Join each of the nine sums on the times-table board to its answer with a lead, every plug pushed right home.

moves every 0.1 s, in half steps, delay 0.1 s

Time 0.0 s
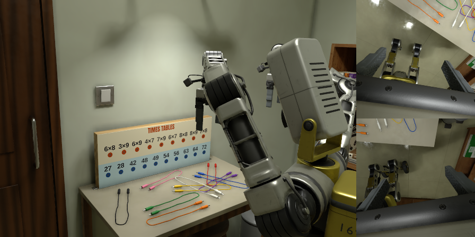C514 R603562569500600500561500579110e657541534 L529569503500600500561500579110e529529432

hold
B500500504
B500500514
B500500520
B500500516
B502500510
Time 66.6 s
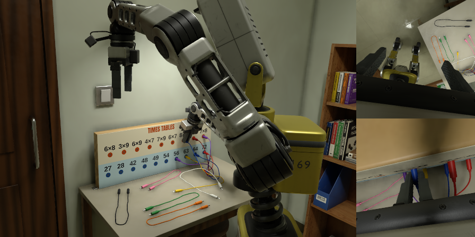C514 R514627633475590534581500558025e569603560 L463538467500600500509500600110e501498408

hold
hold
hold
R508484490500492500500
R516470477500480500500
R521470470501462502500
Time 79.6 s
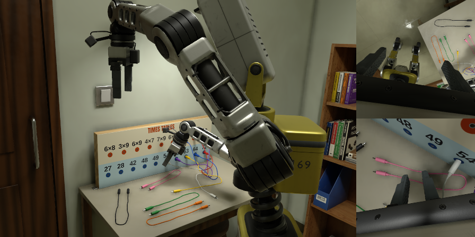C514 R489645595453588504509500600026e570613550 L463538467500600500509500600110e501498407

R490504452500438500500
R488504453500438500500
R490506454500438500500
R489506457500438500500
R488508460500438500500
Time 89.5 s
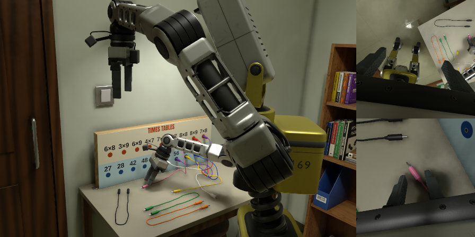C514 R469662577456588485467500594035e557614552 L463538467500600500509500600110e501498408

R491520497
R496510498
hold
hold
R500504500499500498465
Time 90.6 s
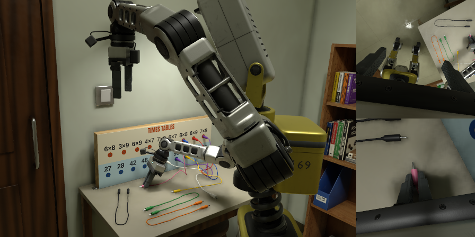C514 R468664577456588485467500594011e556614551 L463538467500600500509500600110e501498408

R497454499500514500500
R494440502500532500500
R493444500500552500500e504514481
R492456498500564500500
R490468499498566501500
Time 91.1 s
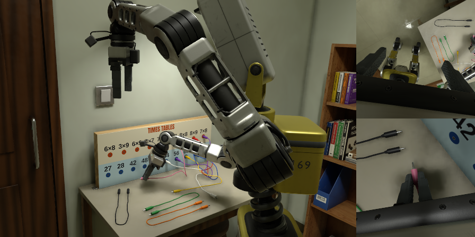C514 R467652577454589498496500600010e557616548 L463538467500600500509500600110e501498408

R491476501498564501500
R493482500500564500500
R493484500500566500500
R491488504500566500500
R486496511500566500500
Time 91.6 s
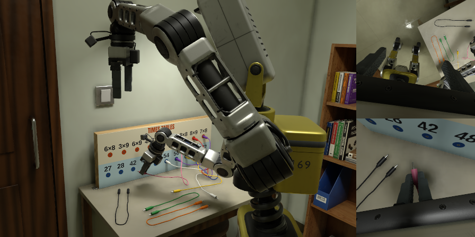C514 R464647577460588525553500585010e550622540 L463538467500600500509500600110e501498408

R481506519500562500500
R478520529500542500500
R477528531500520500500
R485520521500508500500
hold
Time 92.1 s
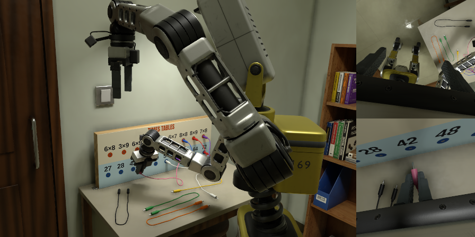C514 R459651583473589537581500558010e539622537 L463538467500600500509500600110e501498407

hold
hold
R494502509499498498500
R486502519496498498500
R485500521496500498500
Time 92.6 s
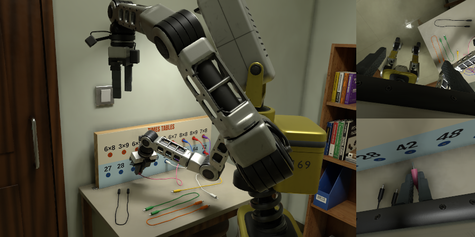C514 R458651584473589537581500558010e536620538 L463538467500600500509500600110e501498407

R487498520
R488498518
R486500516
R488500518
R486500519
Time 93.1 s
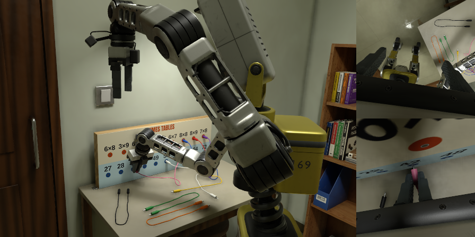C514 R455651589474590536581500558010e532618540 L463538467500600500509500600110e501498407

R484500523
R483500525
R483500525
R485500521
R492500510
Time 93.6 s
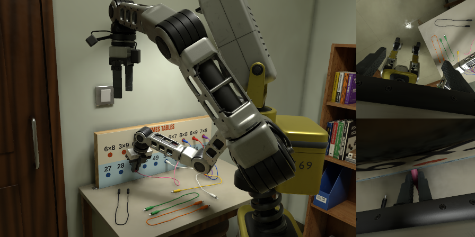C514 R454651590476591533581500558011e530616541 L464537466500600500509500600110e501498407

R500500500
R502500499
R502498499
hold
hold
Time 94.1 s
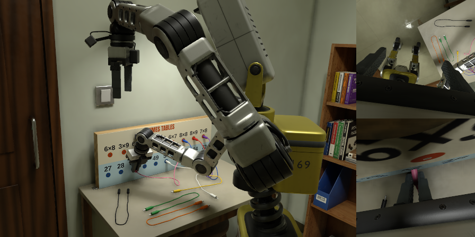C514 R454651590474590536581500558010e532618540 L463538467500600500509500600110e501498408

R502498499502500499515
hold
hold
hold
hold
hold
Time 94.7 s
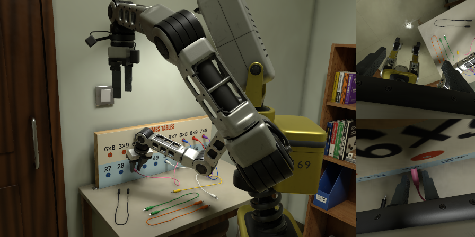C514 R454651590475590536581500558025e532618540 L463538467500600500509500600110e501498407

R505478492500498500500
R511454484500494500500
R523432480500480500500
R537430481500464500500
R565454479498448501500
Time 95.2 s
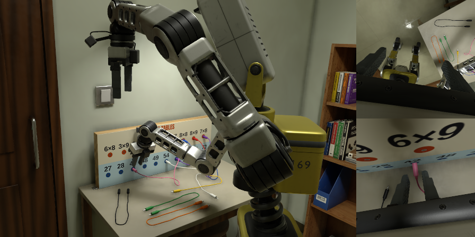C514 R459638586469590532572500569025e537618543 L463538467500600500509500600110e501498407

R589484476498438501500
R604504473501434502500
R607512471501434502500
R610514472500434500500
R611514473500434500500e612488478
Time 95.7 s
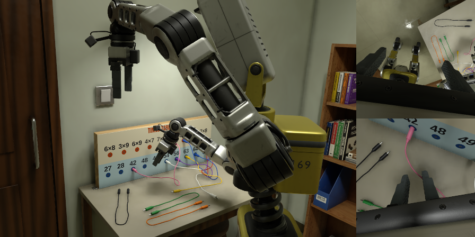C514 R485638579456589510522500598025e569618543 L463538467500600500509500600110e501498407

R611516473499436503500
R609522473499436503500
R594540475498436501500
R571556478500442500500
R534564483500460500500
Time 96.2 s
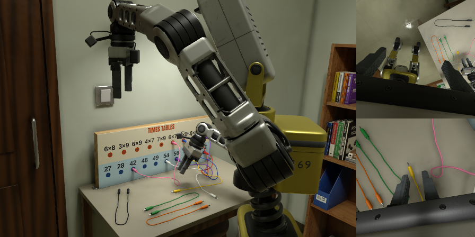C514 R511646572456588484465500594025e591613537 L463538467500600500509500600110e501498407

R504558488500478500500
R493536493
hold
R498502501
hold
R497502499
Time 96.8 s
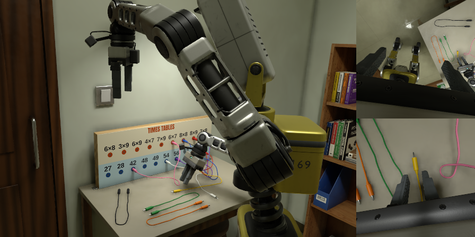C514 R511655570458588479456500590025e590613536 L463538467500600500509500600110e501498407

R490512495500502500500
R479524490500506500500
R472536487
R475542487
R483534492500502500500
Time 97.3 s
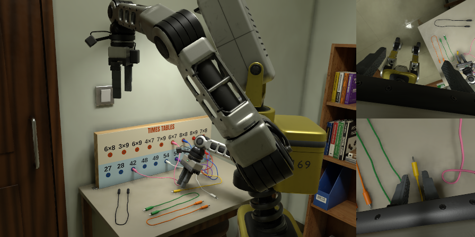C514 R507660568457588480458500591025e587616535 L463538467500600500509500600110e501498407

R491522497
R496510498
hold
R499504498499500498475
hold
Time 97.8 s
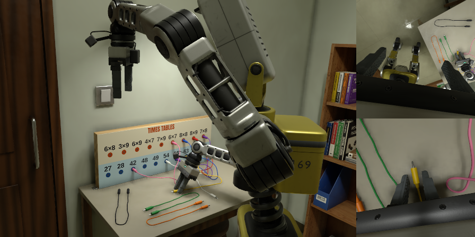C514 R505664567457588481459500591025e586617535 L463538467500600500509500600110e501497407

R499504498500500500500
hold
hold
hold
R501476502500504500500e499502498
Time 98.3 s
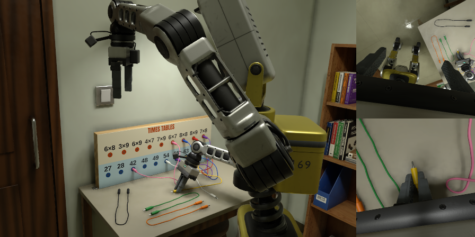C514 R505664567457588481459500591010e586617534 L463538467500600500509500600110e501498407

R499448506500510500500
R496422519500530500500
R495414532499550498500
R492418539500562500500
R491426541500566500500
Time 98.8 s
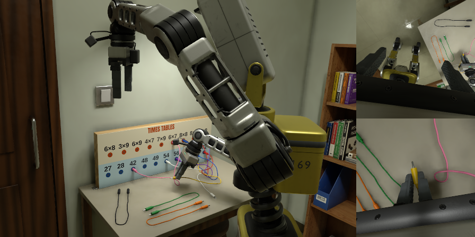C514 R504646573454589496491500600010e585617535 L463538467500600500509500600110e501498408

R492434543500568500500
R495438544500568500500e461512506
R496442545500568500500e453512512
R494444547500568500500
R489450550500568500500
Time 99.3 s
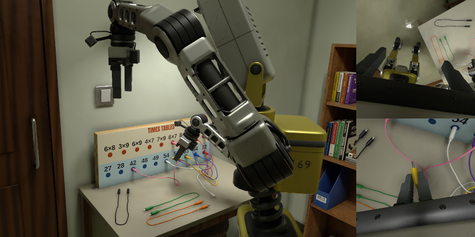C514 R502629585460589524551500586010e574620538 L463538467500600500509500600110e501497407

R484460556500564500500
R468486568500552500500
R453510575501536502500
R454518568501518502500
R463512553
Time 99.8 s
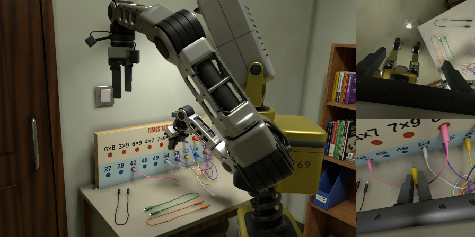C514 R494626602473589538581500558010e559617548 L463538467500600500509500600110e501497407

R479506530
hold
hold
R499500498500500500500
hold
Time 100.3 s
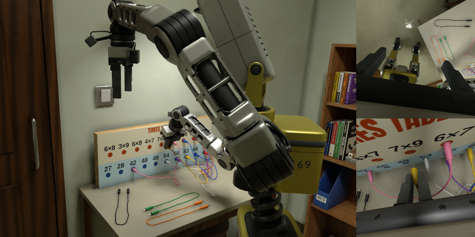C514 R491627606473588538581500558010e557615550 L463538467500600500509500600110e501497407

hold
R495500508
R489500516
R487500520
R486500519
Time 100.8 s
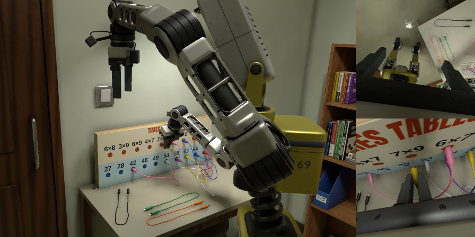C514 R489627609473588538581500558010e555614551 L463538467500600500509500600110e501497407

R488500518
R489500516
R488500518500500500500
R487500520
R485500524
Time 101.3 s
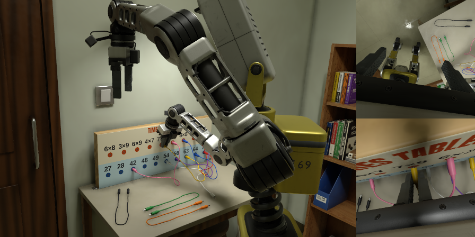C514 R486627613473589537581500558011e552612554 L463538467500600500509500600110e501497407

R485500524
R483500525
R486500523
R493500512
R503500501
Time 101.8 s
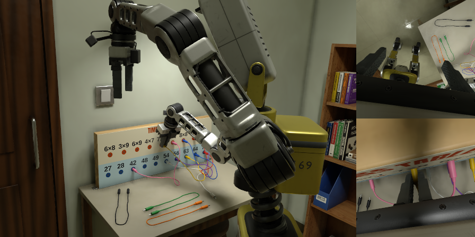C514 R486627613475590535581500558010e551611555 L464538466500600500509500600110e501497407

R503498498
hold
R502498499
hold
R502498499500500500515
